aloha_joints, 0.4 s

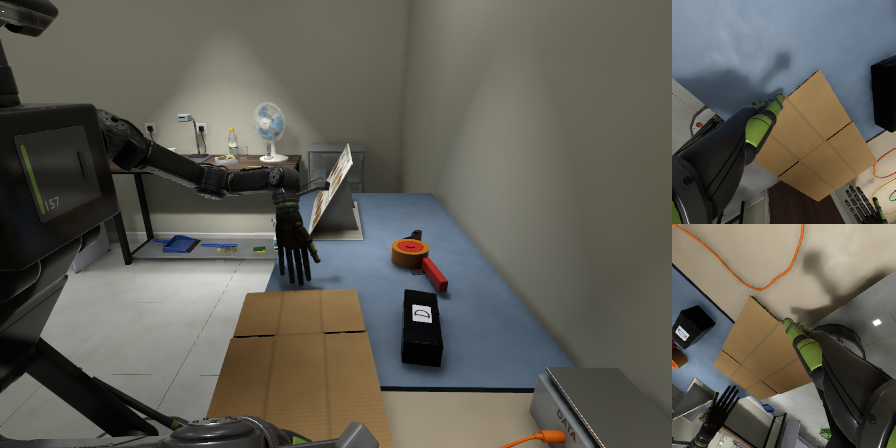R joints 43 46 -28 63 97 -92 84, 528 -290 121, -3 99 -14, 16 -13 -98, 27, tips 55 104 75, 27 142 100, 4 150 106, -18 145 98, -40 123 85. L joints 43 43 -43 97 79 -76 127, 502 121 107, 9 -93 -35, -11 -35 93, 28, tips 55 -104 74, 26 -141 100, 4 -153 102, -17 -145 98, -40 -124 84. Torso joints 429. Base. Camera 587 -629 498, 1 93 -37, 100 -1 0
[0.742, 0.746, -0.756, 1.693, 1.373, -1.328, 2.214, 0.29, 0.055, -0.104, 0.074, 0.026, -0.141, 0.100, 0.004, -0.153, 0.102, -0.017, -0.145, 0.098, -0.040, -0.124, 0.084, 0.756, 0.803, -0.481, 1.098, 1.695, -1.598, 1.464, 0.28, 0.055, 0.104, 0.075, 0.027, 0.142, 0.100, 0.004, 0.150, 0.106, -0.018, 0.145, 0.098, -0.040, 0.123, 0.085, 0.429, 0.000, 0.000, 0.000]

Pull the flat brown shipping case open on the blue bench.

[0.742, 0.742, -0.757, 1.688, 1.372, -1.326, 2.211, 0.30, 0.056, -0.103, 0.075, 0.027, -0.143, 0.097, 0.005, -0.153, 0.102, -0.018, -0.144, 0.098, -0.040, -0.125, 0.083, 0.756, 0.804, -0.481, 1.099, 1.695, -1.598, 1.464, 0.28, 0.055, 0.104, 0.075, 0.027, 0.145, 0.095, 0.004, 0.154, 0.102, -0.018, 0.144, 0.098, -0.040, 0.123, 0.085, 0.429, 0.000, 0.000, 0.000]
